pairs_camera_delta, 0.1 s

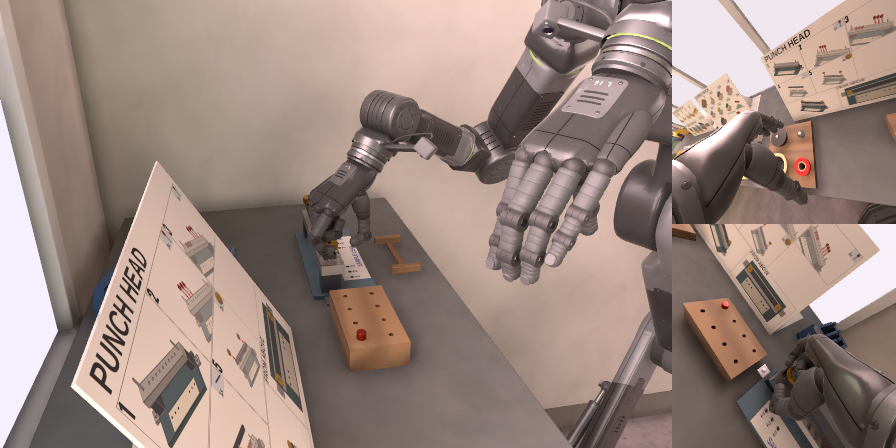R 9 43 875, 1 92 40, -81 24 -53, 17, tips 18 25 106, 17 70 108, 7 44 74, -10 40 66, -21 39 59. L 180 13 480, 2 92 40, 82 -24 53, 96, tips 15 12 123, 21 -106 124, 4 -106 125, -13 -107 122, -28 -104 102. Base. Camera 462, -1 -92 -40

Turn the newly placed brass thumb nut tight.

R: position x=-16 y=-10 z=+22 rotation rx=+0.0 ry=-1.4 rz=-0.6 grip=+1 thumb thumb_x=-1 thumb_y=-1 thumb_z=+0 index index_x=+0 index_y=+0 index_z=+0 middle middle_x=+0 middle_y=+0 middle_z=-1 ring ring_x=+0 ring_y=+1 ring_z=+0 little little_x=-1 little_y=+0 little_z=+0 | L: position x=+0 y=-1 z=+1 rotation rx=-0.1 ry=+0.0 rz=+0.1 | base forward=+0 left=+0 turn_left=+0.0
